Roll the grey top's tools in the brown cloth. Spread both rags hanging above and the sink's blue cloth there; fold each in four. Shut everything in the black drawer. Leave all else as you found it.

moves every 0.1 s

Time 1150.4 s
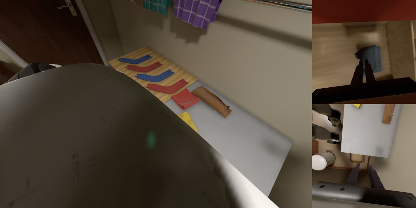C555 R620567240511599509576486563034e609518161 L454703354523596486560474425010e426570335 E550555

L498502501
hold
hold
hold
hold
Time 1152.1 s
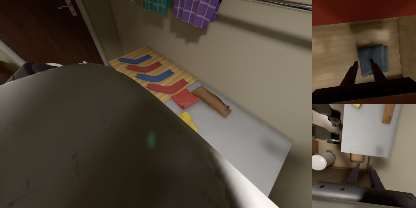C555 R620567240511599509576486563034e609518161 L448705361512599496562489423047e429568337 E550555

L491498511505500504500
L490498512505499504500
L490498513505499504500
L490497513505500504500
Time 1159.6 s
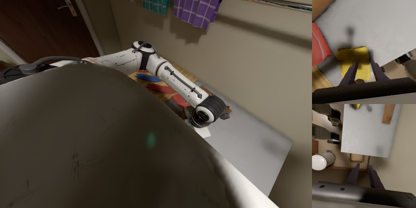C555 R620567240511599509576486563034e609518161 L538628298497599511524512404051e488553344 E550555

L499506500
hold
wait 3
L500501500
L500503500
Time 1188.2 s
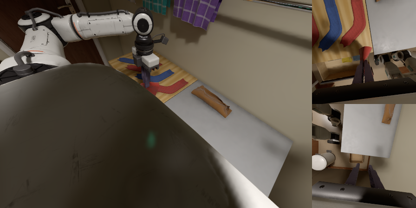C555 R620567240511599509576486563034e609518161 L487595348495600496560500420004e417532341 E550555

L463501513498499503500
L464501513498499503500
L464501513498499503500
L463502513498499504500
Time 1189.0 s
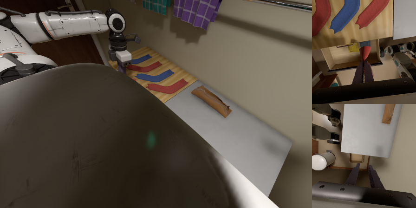C555 R620567240511599509576486563034e609518161 L455599360487599492562502421004e400527327 E550555

L467512515503499502500
L466513514502499503500
L467513515502499503500
L468515517503499502500
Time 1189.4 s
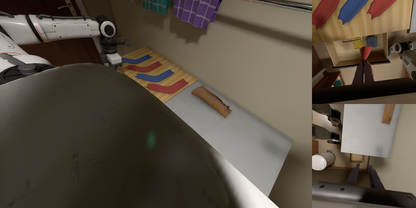C555 R620567240511599509576486563034e609518161 L440605367484599495563506422004e396525322 E550555

L470515519504500502500
L472516520505500501500
L475518523506500501500e497501496
L477519525507501501500e499503499
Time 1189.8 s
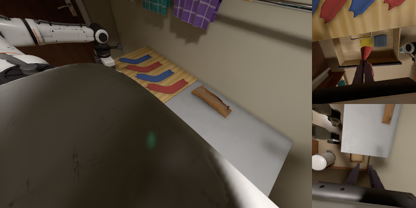C555 R620567240511599509576486563034e609518161 L428613376482598502562513423004e395524319 E550555

L478519526507501500500e499502499
L477519525507500500500
L478519525507500500500
L478519525507501500500
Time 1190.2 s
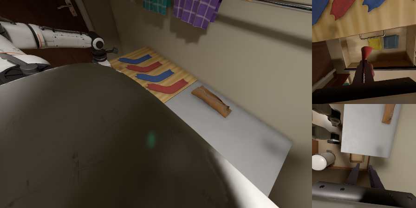C555 R620567240511599509576486563034e609518161 L418622387482598512562520424004e395525320 E550555

L478518526507501500500
L478518527507500500500
L478518528507500501500
L479517528507500501500
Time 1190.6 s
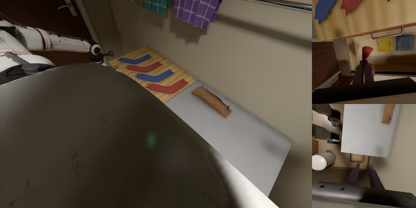C555 R620567240511599509576486563034e609518161 L408630400482596521561528426004e398527324 E550555

L481515526507500501500
L483513523507500501500
L487510519505500500500
L490507514504500500500
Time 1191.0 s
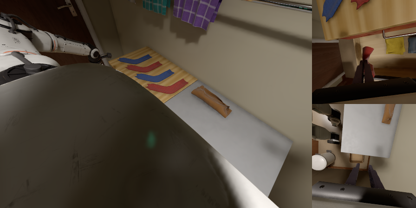C555 R620567240511599509576486563034e609518161 L402635408481594528561534428004e402529328 E550555

L495504508
hold
hold
hold
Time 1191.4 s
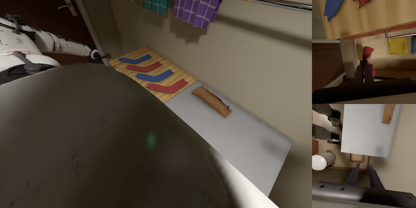C555 R620567240511599509576486563034e609518161 L400636410481593530561535429004e402530329 E550555

hold
hold
hold
hold
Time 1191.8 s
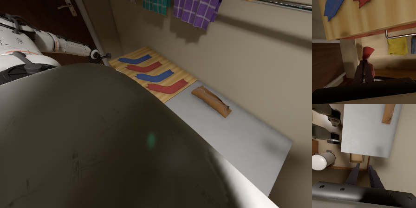C555 R620567240511599509576486563034e609518161 L400636410481593530561535429004e402530329 E550555

hold
R500501500 L500501500
R500505500e500506500 L500505500e499507499
R500513500e500514500 L500512500e498515498
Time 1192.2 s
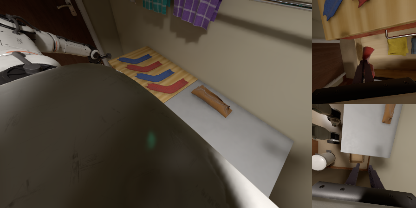C555 R620567240511599509576486563034e609517161 L400636410481593530561535429004e402529329 E550555

R500519500e500520500 L499519500e499521499
R500524500e500523500 L500524500e501522501
R500528500e500525499 L500528500e503524503
R500527500e500524499 L500526500e502524502
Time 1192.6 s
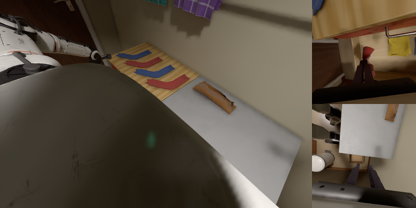C555 R620569240511599509576486563034e609517161 L400637410481593530561536429004e403529330 E550555

R500523500e500522500 L500523500e500523500
R500520500e500521500 L501521500e499522499
R500521500e500521500 L500521500e500521500
R500520500e500521500 L500520500e500520500
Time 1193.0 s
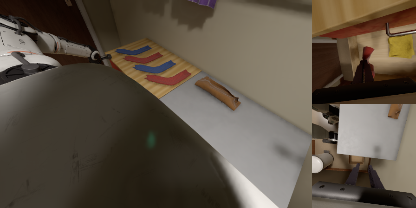C555 R620569240511599509576486563034e609517161 L400638410481593530561536429004e403529330 E550555

R500521500e500521500 L500521500e500521500
R500519500e500520500 L500519499e499521499
R500514500e500518501 L500514500e497519497
R500506500 Le498511498
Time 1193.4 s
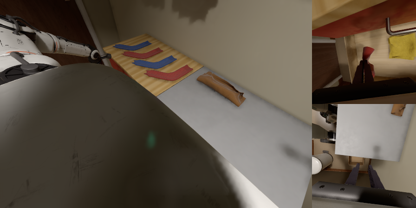C555 R620567240511599509577486563034e609517161 L400636410481593530561535429004e402529329 E550555

hold
hold
L500501500
hold
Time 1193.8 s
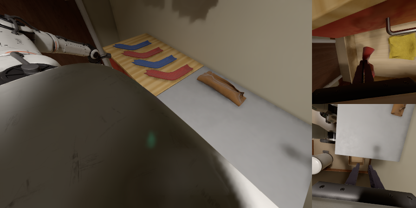C555 R620567240511599509576486563034e609518161 L400636410481593530561535429004e402530329 E550555

hold
hold
hold
hold
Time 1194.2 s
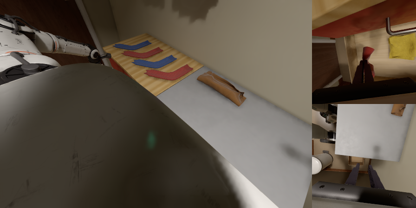C555 R620567240511599509576486563034e609518161 L400636410481593530561535429004e402530329 E550555

hold
hold
hold
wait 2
L499503503
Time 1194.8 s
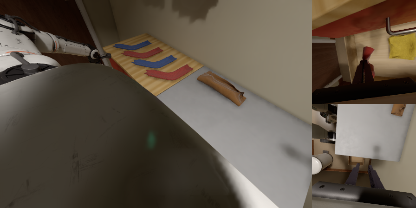C555 R620567240511599509576486563034e609518161 L400636410481593530561535429004e402530329 E550555

L498506506501500500500
L498510508
L497512509501500500500
L497514512
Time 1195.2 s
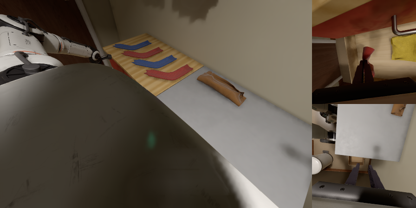C555 R620567240511599509576486563034e609518161 L399640414481593531561536429004e406532332 E550555

L496515513501500499500
L496515513502500499500
L496515513
L499515509502500500500
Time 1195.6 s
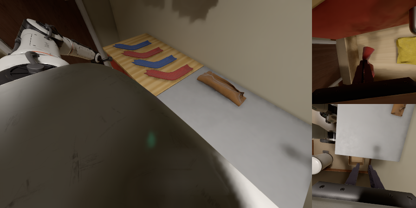C555 R620567240511599509576486563034e609518161 L398647419482593533561537430004e414537339 E550555

L502515504
L505516498
L508517494
L509516491
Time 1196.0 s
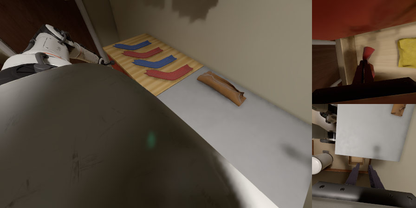C555 R620567240511599509576486563034e609518161 L400654419482592534561537431004e418540341 E550555

L509516491
L509516490
L509515490
L510515489
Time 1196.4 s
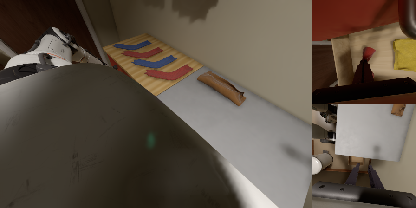C555 R620567240511599509576486563034e609518161 L404661415482592534561538431004e419542342 E550555

L510515489499500500500
L510515489499500499500
L509515488499500499500e501506499
L509515488499500499500
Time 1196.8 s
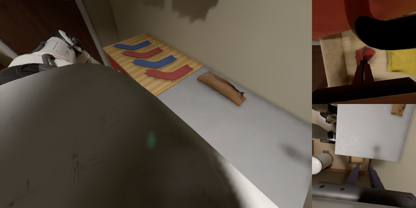C555 R620567240511599509576486563034e609518161 L408667410483593533562536430004e421545342 E550555

L509514488498500499500
L510513489498500498500
L509512490498500498500
L507509492498500498500
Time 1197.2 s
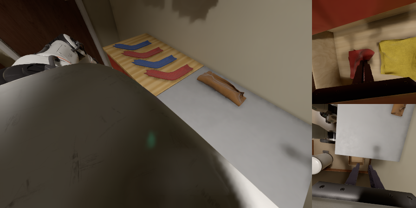C555 R620567240511599509576486563034e609518161 L412673405485594531562533429004e422547342 E550555

L504506495498500499500
L502503497
hold
hold
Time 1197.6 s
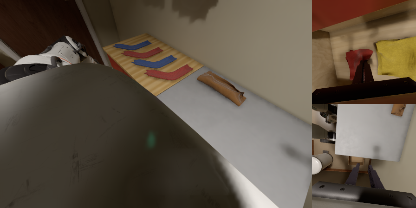C555 R620567240511599509576486563034e609518161 L413675403486595529563531429004e423548342 E550555

L500500500
hold
hold
L501502500500501499500
L501503500499501498506
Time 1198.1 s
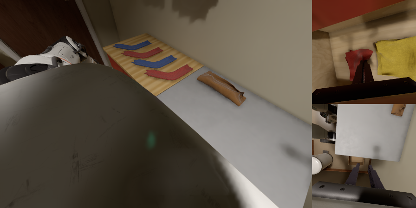C555 R620567240511599509576486563034e609518161 L414675403487595529563531428004e423549342 E550555

L502502499498501498500
L502501497498500499516
L502500496498500499500
L503500496498500499510
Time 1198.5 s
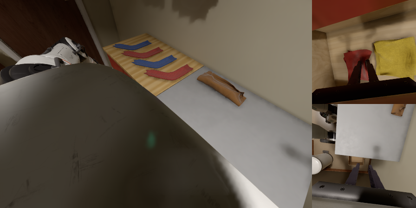C555 R620567240511599509576486563034e609518161 L414676402489596526563527427029e422549342 E550555

L503500497498500499500
L503499497498500499500
L502496497498501499500
L503493496498501499504
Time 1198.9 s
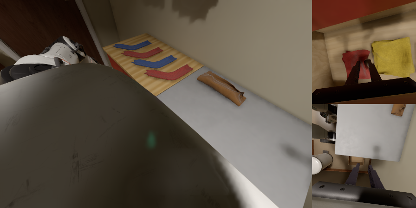C555 R620567240511599509576486563034e609518161 L416675400491597523563523426034e422548342 E550555

L503491496498500499500
L503489496498500498512
L502478495
L501467492499500500508
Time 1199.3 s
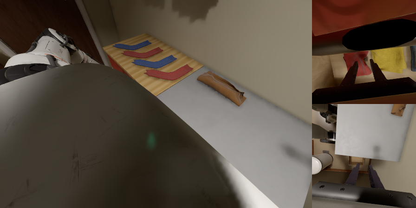C555 R620567240511599509576486563034e609518161 L417667398492597521563521425054e417542340 E550555

L500466490
L501470489500500500508
L501472489
L501472490499500500508
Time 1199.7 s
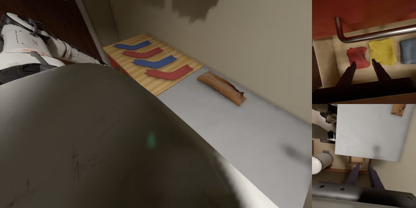C555 R620567240511599509576486563034e609518161 L417655394492597521563521425062e407532334 E550555

L500473490
L500475490499500501500e484490484
L500485494e490496489
L501495498e498497497
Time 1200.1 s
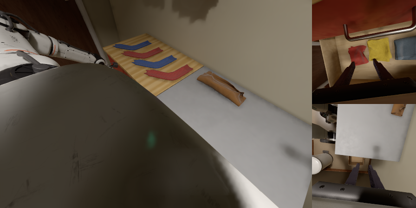C555 R620567240511599509576486563034e609518161 L417645391491597520563521425070e401527327 E550555

Le500499500
hold
hold
L503497496500500500503
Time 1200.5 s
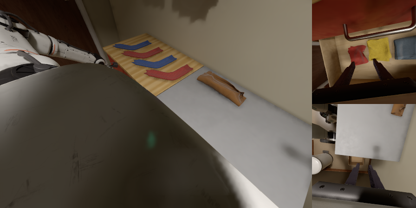C555 R620567240511599509576486563034e609518161 L417644390491598520563521425070e401527327 E550555

L507492492499500500507
L511486489
L513483487499499501513
L515481484
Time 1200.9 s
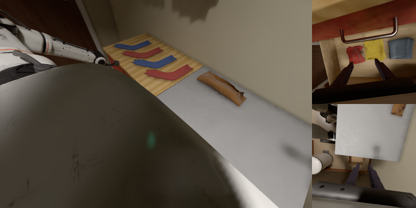C555 R620567240511599509576486563034e609518161 L422638385490598519563521425083e398524324 E550555

L516479482499500501504
L516480482499500501500
L514483484499500501503
L511486488
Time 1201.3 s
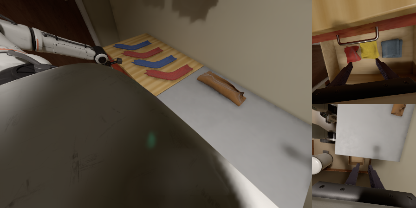C555 R620567240511599509576486563034e609518161 L429629377488598518563521425090e396521320 E550555

L509490492499500500500
L505495495
hold
hold
hold
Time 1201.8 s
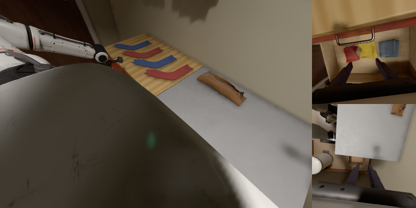C555 R620567240511599509576486563034e609518161 L430627376488598517563521425090e395520319 E550555

hold
L498504504500500500495
L495509508500500500485
L492513512501500499500
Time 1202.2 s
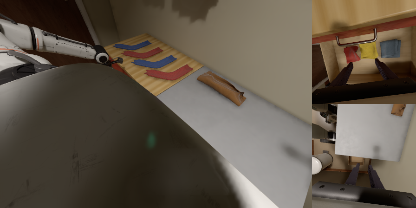C555 R620567240511599509576486563034e609518161 L430629377488598517563521425086e396520320 E550555

L489516515501500499478
L488519517501500499500
L487521519502500499488
L487521520
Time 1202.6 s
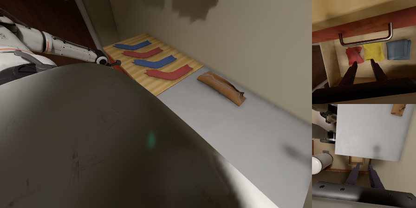C555 R620567240511599509576486563034e609518161 L424639386490598519563521425052e399523324 E550555

L486521520502500499488
L486521520
L486521520502500499489
L487521519
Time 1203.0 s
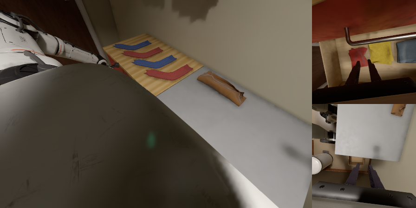C555 R620567240511599509576486563034e609518161 L417648395492597521564521426029e404528330 E550555

L488522518502500500491
L490524518
L491525517501500500491
L492526517
